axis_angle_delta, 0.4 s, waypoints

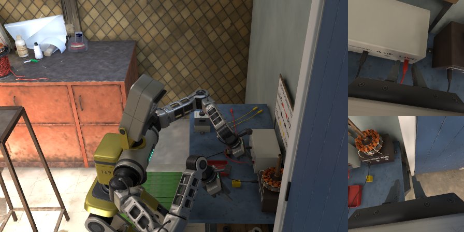R 460 -167 970, 55 15 -82, 25 -97 0, 31. L 532 202 839, 58 10 -81, 17 -98 0, 31. Base. Camera 521 -1236 2090, -19 80 -57, 98 21 -4

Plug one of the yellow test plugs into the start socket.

right position: 0.0 0.0 0.0
left position: -1.7 1.7 6.5; rotation: -0.02 -0.02 1.00 3.3
